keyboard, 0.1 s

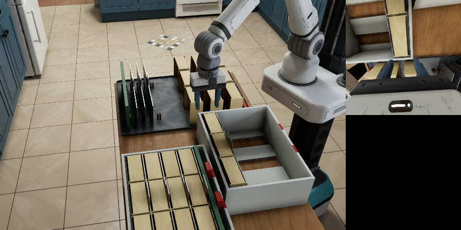R 116 726 989, 3 100 0, -99 3 -17, 56. Base. Camera 876, 0 62 79, 100 0 0

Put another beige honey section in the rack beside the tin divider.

> a8 w21 j1
